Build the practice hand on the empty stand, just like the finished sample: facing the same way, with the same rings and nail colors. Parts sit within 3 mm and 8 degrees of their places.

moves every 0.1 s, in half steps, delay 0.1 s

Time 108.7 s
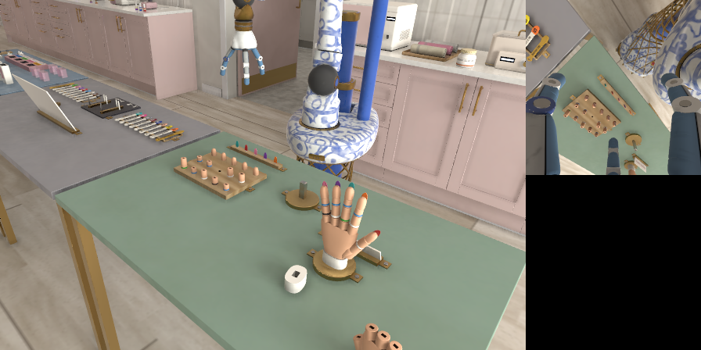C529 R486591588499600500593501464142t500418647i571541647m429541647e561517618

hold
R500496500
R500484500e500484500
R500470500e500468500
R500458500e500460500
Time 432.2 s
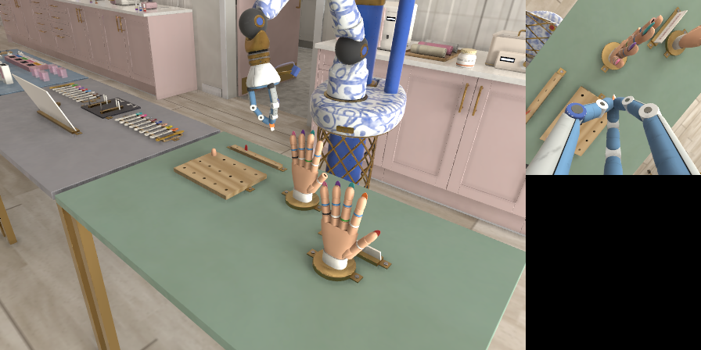C529 R511596499515597479440492421000t500492646i507504646m494503646e550498564

R559464462514552510500
R560466464514552510500
R557468464514554510500
R557470464514554510500
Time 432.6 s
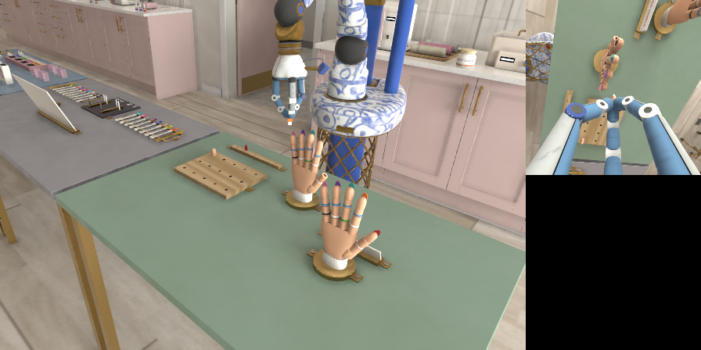C529 R525588491498599486412492454000t500492646i507504646m494503646e563494562

R557474464513552509500
R557480464513552509500
R556490465514552510500
R552498467514550510500
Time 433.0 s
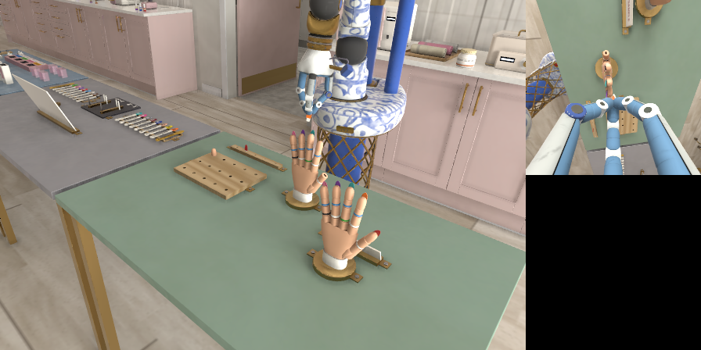C529 R536584484489599497402489486000t500492646i507504646m494503646e572496556

R541510471510544508500
R530524481509536506500
R517540489506526506500
R508548495502516503500t500511493m515493490
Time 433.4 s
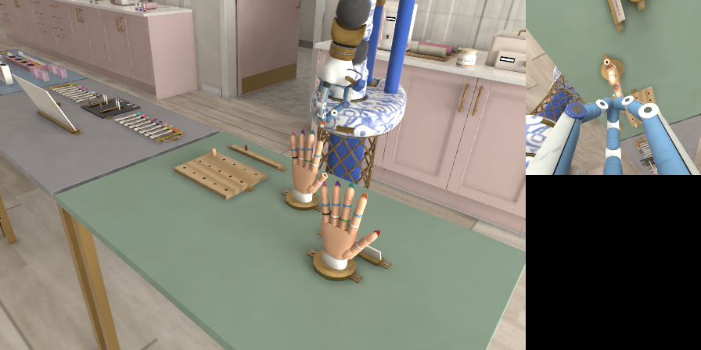C529 R542589480484598507402483512000t500492646i507504646m494503646e576501547

R502538499501508502500
R498524501
R498512501
R498504501
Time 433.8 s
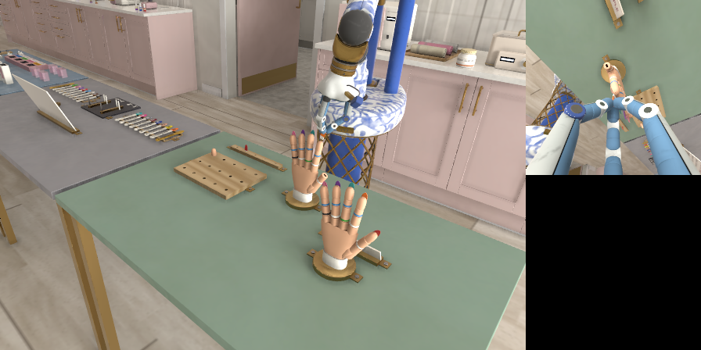C529 R543596479484598508403483516000t500492645i507504646m494503646e577503544

hold
hold
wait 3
R500500500501498494500
R498500501502496485500
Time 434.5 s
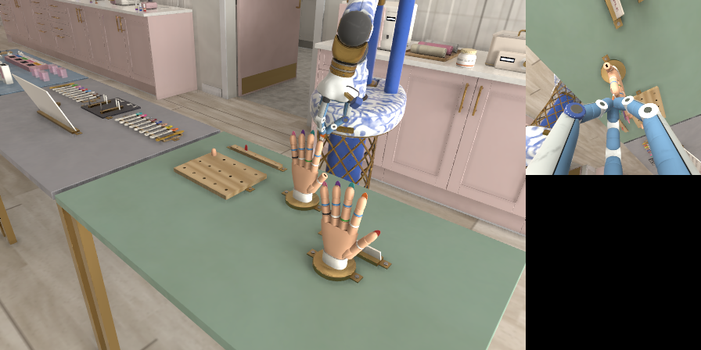C529 R543596480485599508402484515000t500492645i507504646m494503646e576504544

R497502502502496485500
R497504502
R501508502501498497500
R500510500
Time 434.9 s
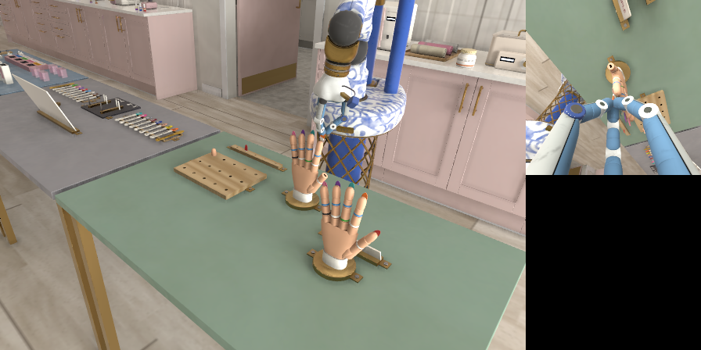C529 R542597480492599509401491513000t500492645i507504646m494503646e573504544

R497510499
R498508501
R498506501
R497506499
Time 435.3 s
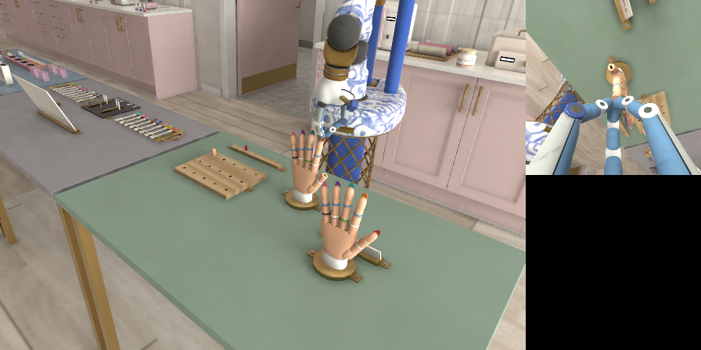C529 R542599480492599509401491512000t500492645i507504646m494503646e573505543

R497506499
R498504501
R499504503
hold
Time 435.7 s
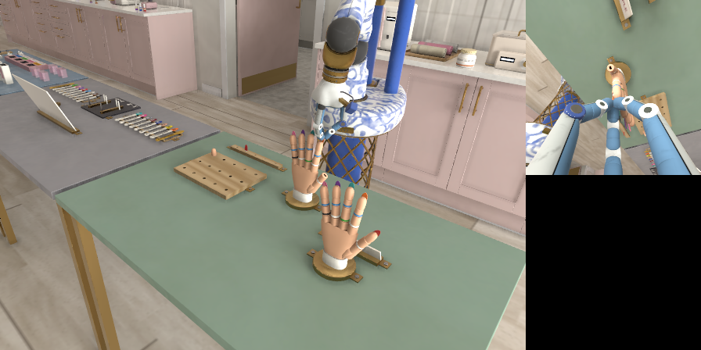C529 R542600480492599509401491512000t500492645i507504646m494503646e573505543

R500502500
R500502500
R500502500
hold
